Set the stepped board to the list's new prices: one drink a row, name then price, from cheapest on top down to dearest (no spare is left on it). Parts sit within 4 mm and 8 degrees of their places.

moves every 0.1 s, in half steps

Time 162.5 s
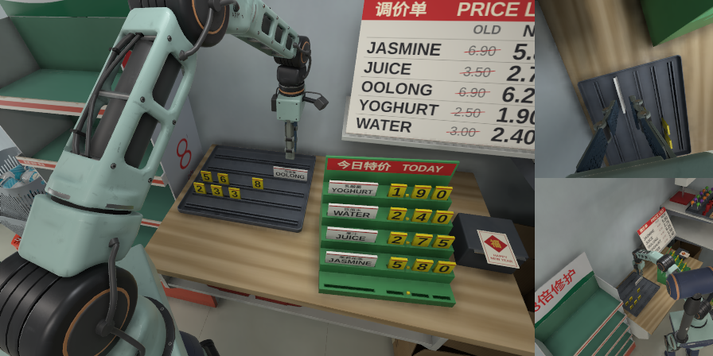C543 R509631419500600499476499403026e471520351

R499568516
R500544507
R500524500
R501512498
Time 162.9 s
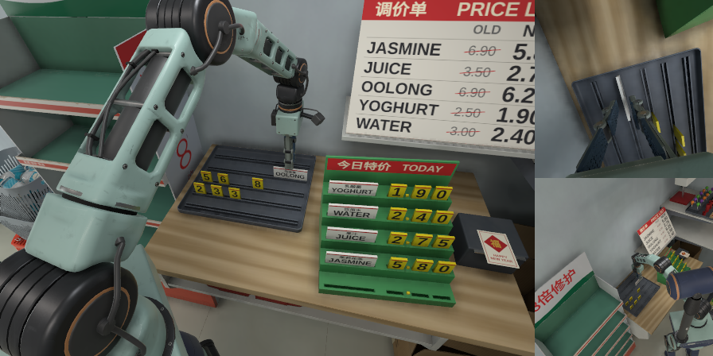C543 R508642421500600500476500403026e472527355

hold
R500502500
R500502500
hold
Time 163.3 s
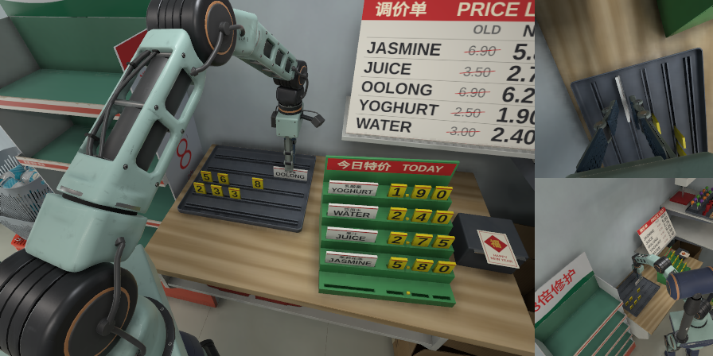C543 R508643421500600500476500403026e472527355

hold
hold
R502508501
R502518501
R501530503
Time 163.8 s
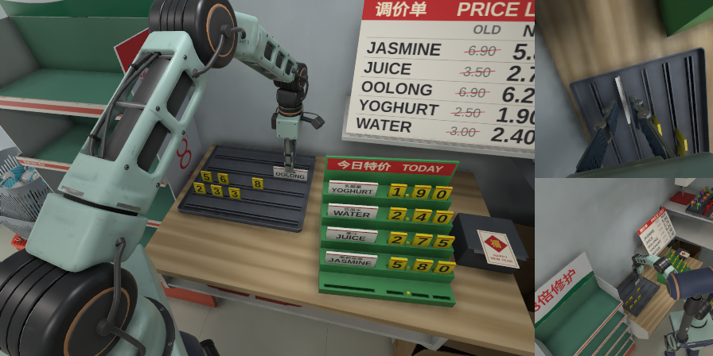C543 R509645421500600500476500403026e473528356

R501534503
R500526500
R500514500500502500474
R498508499
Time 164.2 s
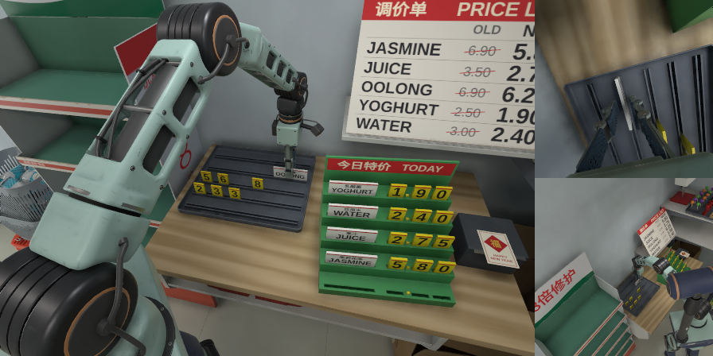C543 R509650422500600500476500403026e473531357

R500506500500500500500
hold
hold
hold
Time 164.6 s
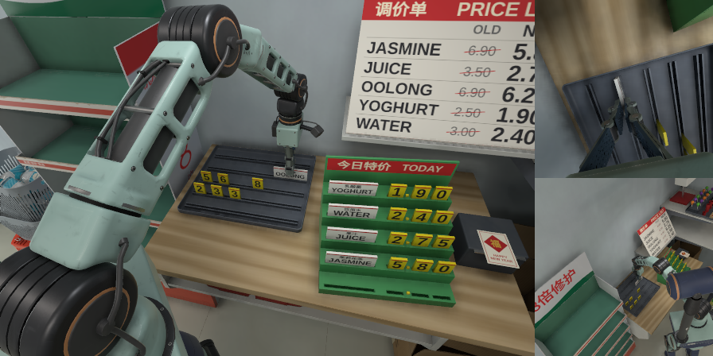C543 R508651422500600500476500403005e473532358

R500488500
R501472498
R501446496
R500424490
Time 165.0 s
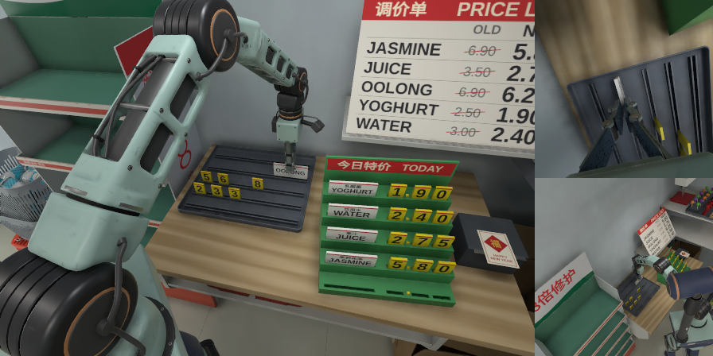C543 R509645421500600500476500403005e473528356

R499410477
R500406466500498500500
R500414447e481430453
R501424432497498501500
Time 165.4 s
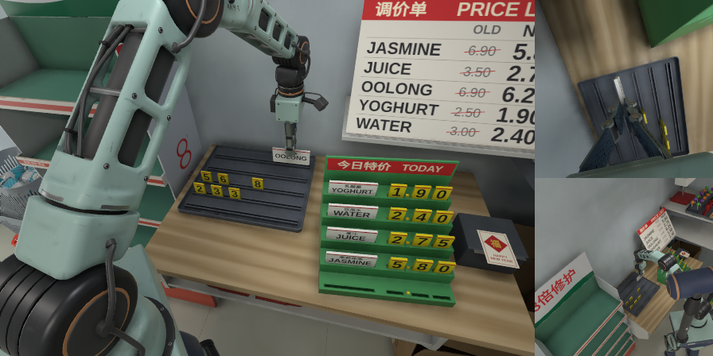C543 R509625414501600501476501403005e469513346

R500436420497498501500
R501448408497496501500
R501456403
R502462402497498501500
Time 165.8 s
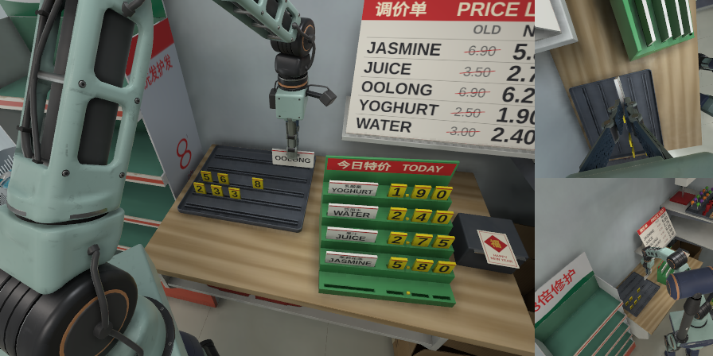C543 R509613395501600501478501402005e466498331

R506470400497496501500
R512476399
R517484398497498501500
R521494396497496501500
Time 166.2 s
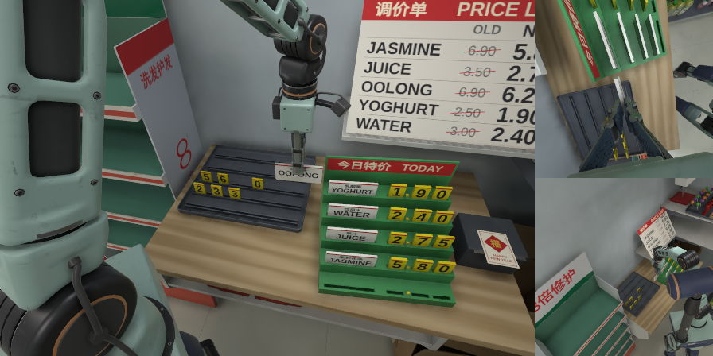C543 R511607372501600501480501402005e463489315

R529506398
R534516402499498502500
R539528408499496502500
R543536413498496499500e516502491
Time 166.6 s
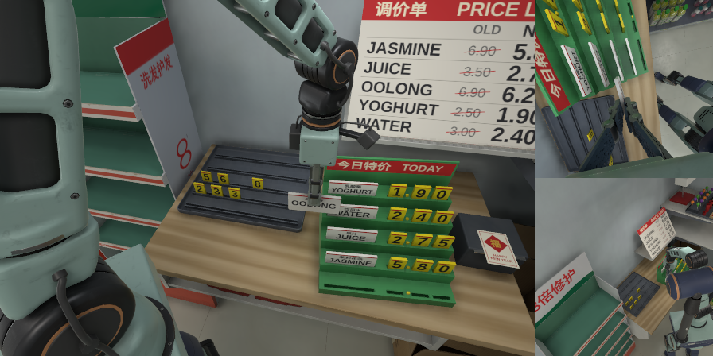C543 R518610351499600501483501401005e464486307

R548544417
R549550422498498499500
R548560427
R546566437498498499500
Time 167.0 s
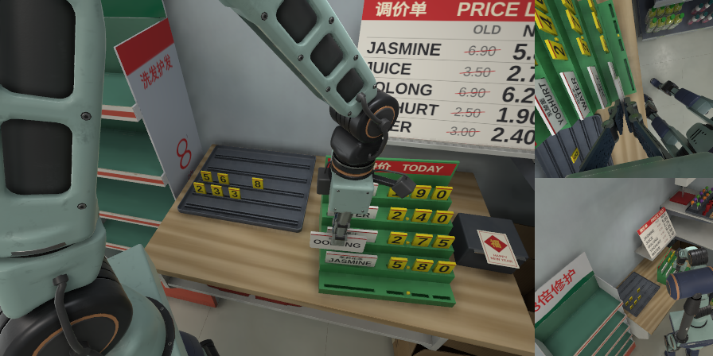C543 R528622333499600500485500401005e472489307

R539576451499498497500
R530582467501498498500
R520574485
R513560499
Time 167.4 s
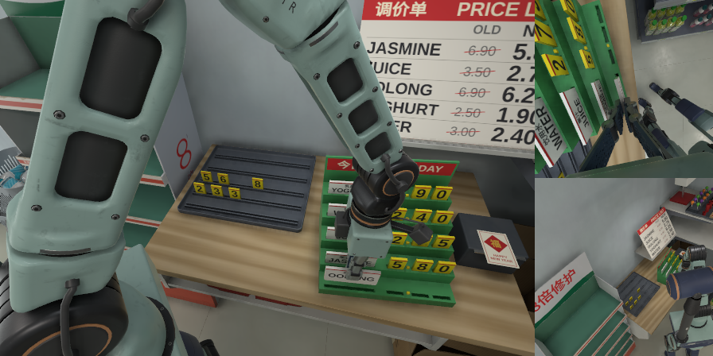C543 R535639325499600500486500401005e486497310

R507538505
R501520506
R499508504
R499506502
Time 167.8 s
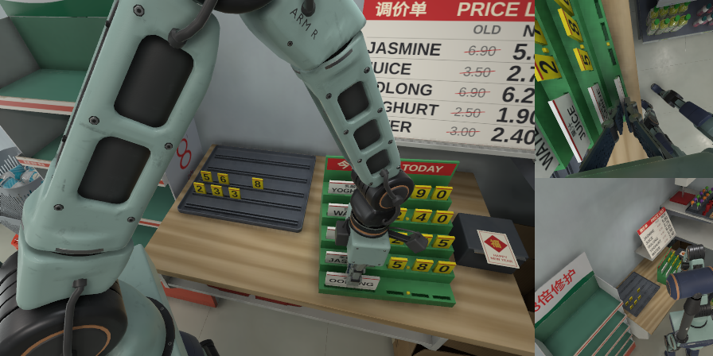C543 R536644326500600500486500401005e490500312

hold
hold
R500500500
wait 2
R500502500
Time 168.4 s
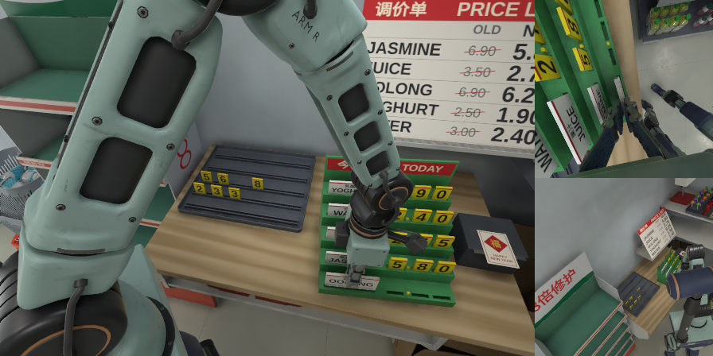C543 R536645326500600500486500401005e490501312

R497506501
R497510501
R499510502
R500510500e509506497
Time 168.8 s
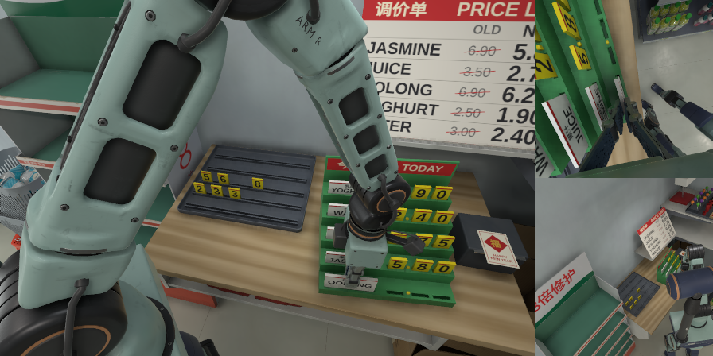C543 R535647326500600500486500401005e491502312

R502510501e512506494
R500512500e513506492
R500512500e512506494
R500508500e508504496
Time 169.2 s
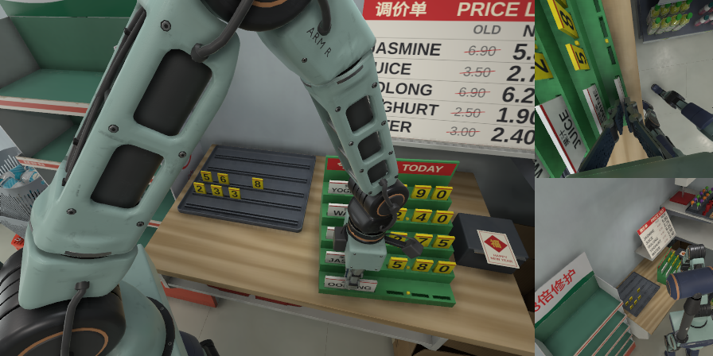C543 R535649326500600500486500401005e494503311

Re504502498
hold
hold
R500500500500500500510
R500500500500500500509
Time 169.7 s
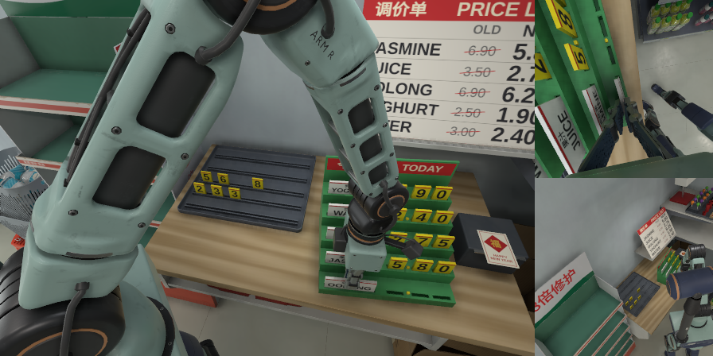C543 R535650326500600500486500401005e494503311

hold
hold
hold
hold
R500486500
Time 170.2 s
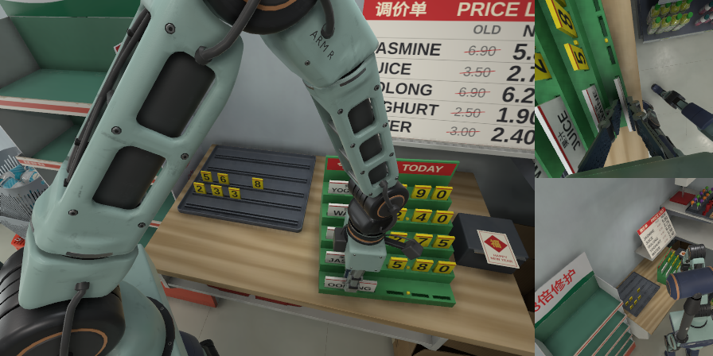C543 R535649326500600500486500401015e494503311

R499470502
R492446504
R485426511
R472418527500502500500
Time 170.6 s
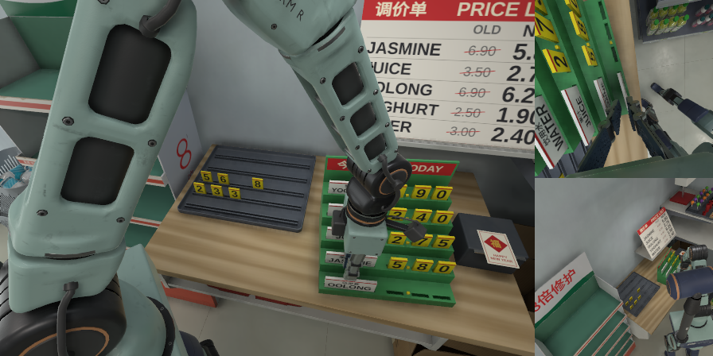C543 R533636328500600501486501401015e487496308

R454424541
R437448559499502502500
R428474569499502502511
R422494575499502502500
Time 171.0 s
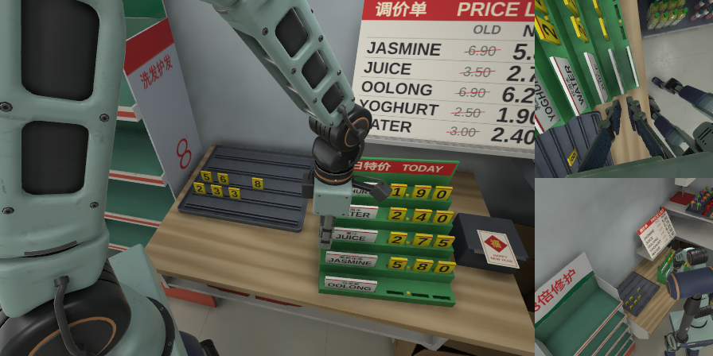C543 R519627342500600500484500401018e473490308

R420504576500502500500
R422508577502504501500
R424510579e472506537
R425512580502502501500
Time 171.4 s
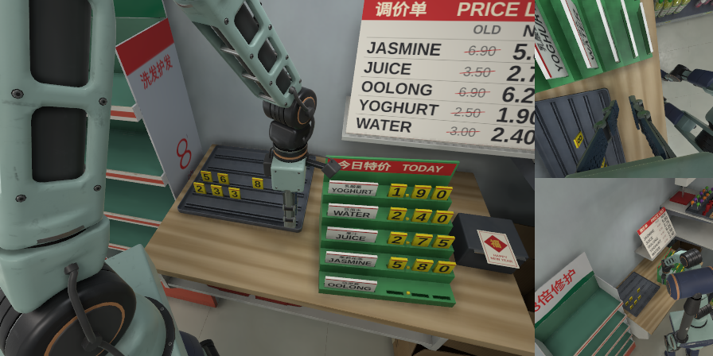C543 R502628358500600500482500402026e466490315

R424512581500502500500
R429512582500504500500
R430512583
R432512584502502501500
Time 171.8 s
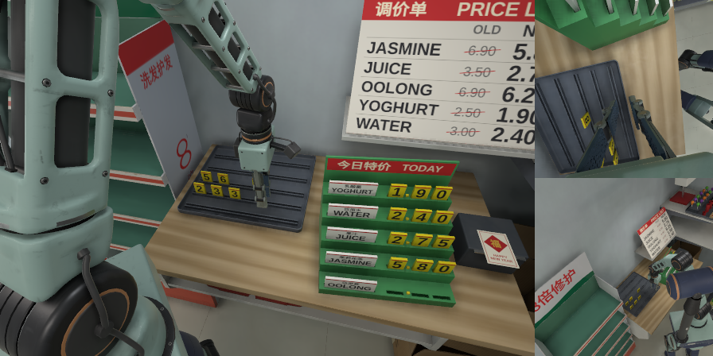C543 R487631377501600499480499402026e461493325

R433512583502502501500
R434512585502502501500
R434514585502502501500e472528551
R434514585502504501500e468532553
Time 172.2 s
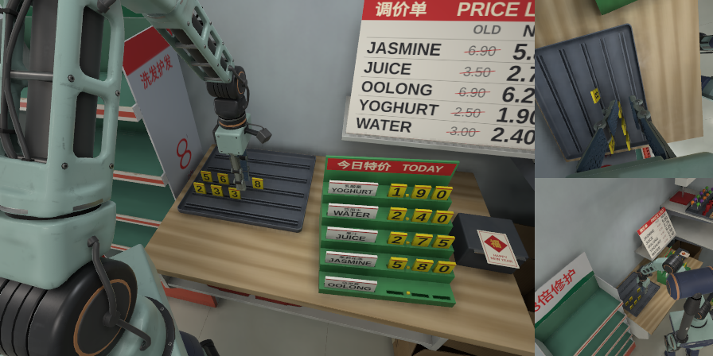C543 R472634395500600499478499402026e456499336

R435514584e470536550
R439516582502502501500e473538547
R441520578502502501500e473542547
R450524565502502501500
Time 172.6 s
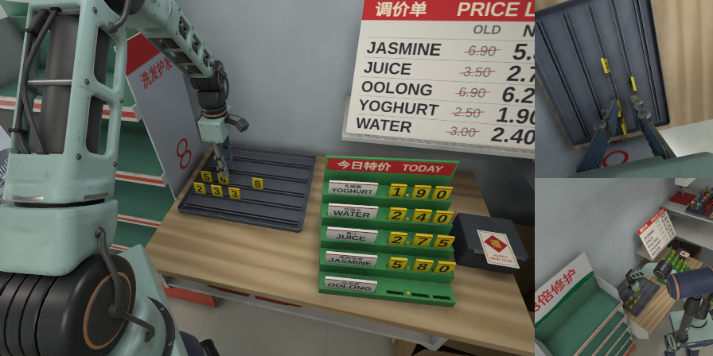C543 R459638413500600499476499403026e449508347

R461524549
R478520528
R491514513
R498508506
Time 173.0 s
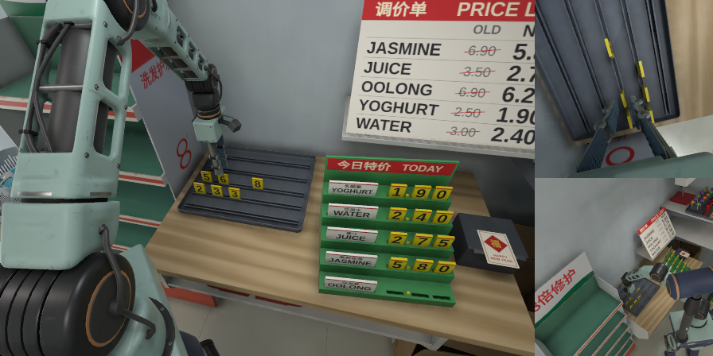C543 R455642418500600499476499403026e447514353

R500504500
R501504498
hold
R500502500
hold
